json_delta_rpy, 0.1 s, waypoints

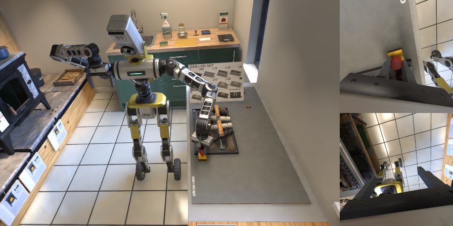R 303 -157 431, 0 0 -100, 0 -100 0, 110. L 488 395 69, -1 0 -100, -50 -87 0, 29. Base. Camera 1397 346 1037, -80 -10 -60, -6 99 -9

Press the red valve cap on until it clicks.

{"left": {"position": {"x": -1.0, "y": -0.5, "z": -9.1}, "grip": 0.00}, "base": {"forward": -0.1, "left": 0.0, "turn_left": 0.0}}
